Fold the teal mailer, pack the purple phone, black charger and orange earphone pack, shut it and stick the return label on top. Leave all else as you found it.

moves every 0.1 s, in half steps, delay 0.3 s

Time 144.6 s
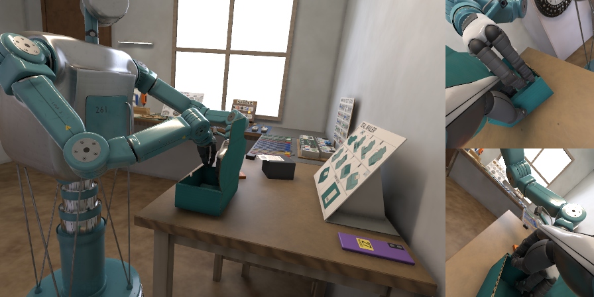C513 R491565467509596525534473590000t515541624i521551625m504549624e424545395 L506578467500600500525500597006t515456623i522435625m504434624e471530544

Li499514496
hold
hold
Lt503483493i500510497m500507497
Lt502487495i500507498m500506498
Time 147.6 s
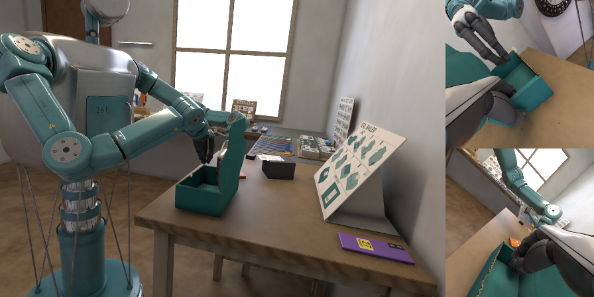C513 R489557446510597524540474588000t515541624i521551625m504549625e418543379 L506578467500600500525500597014t515460624i521432626m504431624e471530544

R501500498 Li500503500m500502500
Lm500504500
Lm500505500
hold
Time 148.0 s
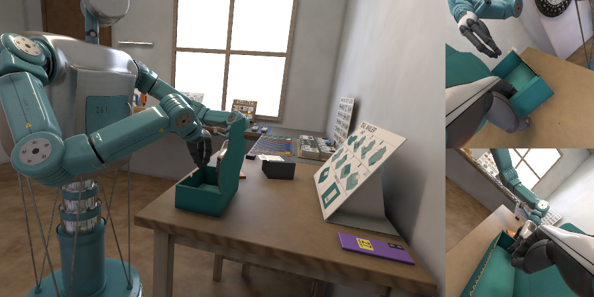C513 R487555435511597524543474586000t515541624i521550625m504549625e414542375 L506578467500600500525500597035t515476624i521427626m504424625e471530544

Rt501504499
L498500499
hold
hold
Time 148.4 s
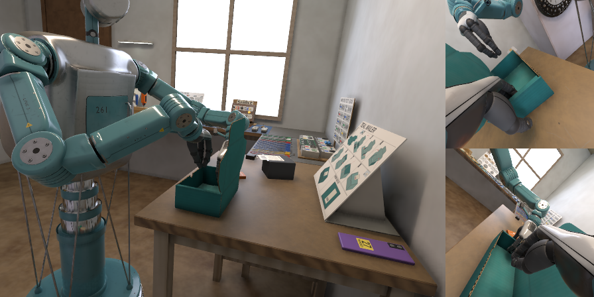C513 R488555435511597523543474587000t515541624i521551625m504549625e414542375 L506578467500600500525500597033t515477624i521429626m504429625e471530544

Rt501503499
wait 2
R483494468498506501500t500498501i500503501m500505502 L500470500t500506500i500494500m500494500
R464486434494512505500t499478503i502523504m499521504 L500442500t500507500m500493500
R454482419493514504500t500457501i502539503m499541503 L500428500i500495500
R455482421493514504500t501457499i499541499m500547499 L499430502
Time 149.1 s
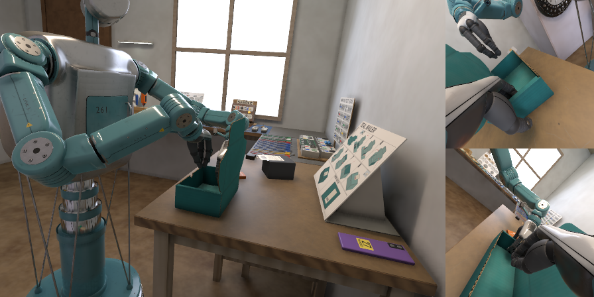C513 R486555432511597522544475586000t515540624i521551626m504550625e413542373 L506576467500600500525500597035t515478624i521428626m504428625e471530544

R455482421493514504500t501469497i498530496 L500434506500496500500e512468514
R454480419494514506500i498517496m501517497 L495438515500492500500
R449476415494516506500 L485446541498484501500
R445474412494520506500m500502499 L479456569498474501500
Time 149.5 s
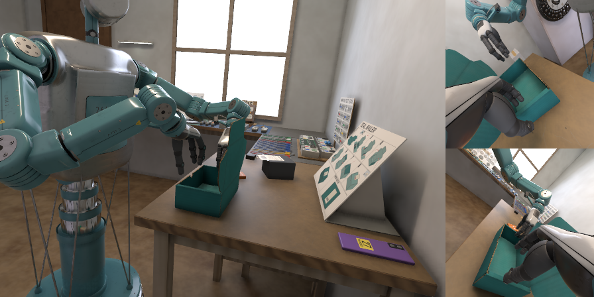C513 R478551417511598517553480583079t515499626i522591628m504595628e401539361 L506562467500600500525500597046t515484624i521423626m504422625e474523546

R444474410494522506500 L474464584498468501500
R442474409496522507500 L474464586498468499500
R442474409496522507500 L472464584498468499500
R442474409494522506500e417446470 L472462584498468501500
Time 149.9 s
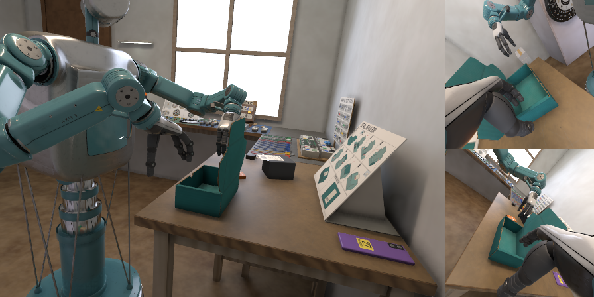C513 R467546399509599511564486575096t515490623i521604625m504605625e386531351 L503552477500600499510501599046t515484624i521423626m504422625e469520562

R443474407494522506500e419444477 L474464586498468501500
R442474409493522508500e423448485 L474464586498468501500
R444474410495522509500e436470497 L474464584498468501500
R444474410496522507500 L474462584499468502500
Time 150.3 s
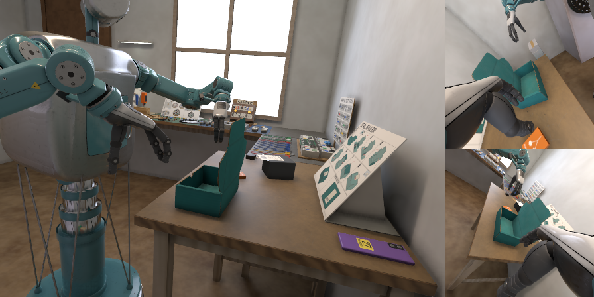C513 R454541379506600507576491564096t515490623i521604625m504605625e368520344 L497544496501600497486503599046t515484624i521423626m504422625e458513582

R443474407494524506500 L474462584499468502500
R445476412494522506500 L474466578498470501500
R465486443496514505500 L485480550498482499500
L495492517500494500500
